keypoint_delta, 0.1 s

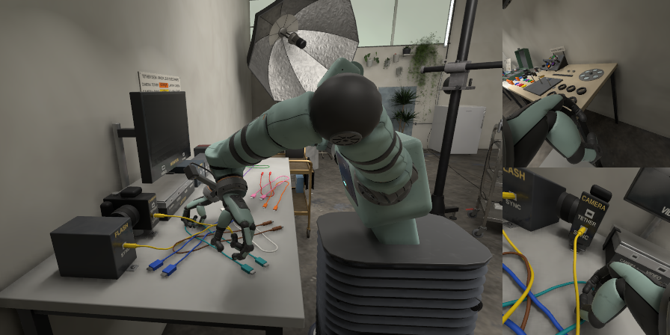R -202 426 790, -10 94 -33, -96 0 28, 0, tips 15 32 90, 16 46 92, 5 36 63. L -51 285 421, -33 87 -37, -75 -1 66, 14, tips 14 -21 91, 14 -58 92, 5 -36 62. Base. Camera 423, -1 27 96, 100 2 0

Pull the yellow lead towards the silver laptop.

R496500522505499498497499501t500500500i499501500m500500500 L500500500496500503503500497t500500500i500499500m500500500 B500500500
